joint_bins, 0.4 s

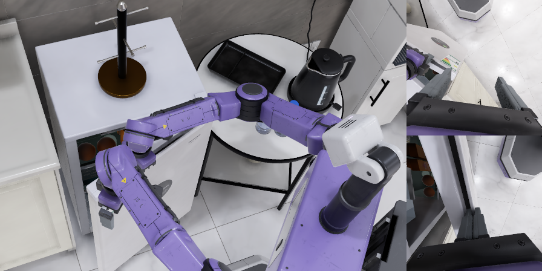R joints 70 21 109 77 29 118 127, 566 -78 838, 1 0 -100, -91 42 0, 6. L joints 148 15 36 88 -5 -88 61, 520 130 1054, 0 0 -100, 0 100 0, 94. Torso joints 689. Camera 265 594 2305, 10 -50 -86, -91 -39 12

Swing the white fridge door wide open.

122 146 119 189 131 132 122 1 128 128 128 128 128 128 128 255 128
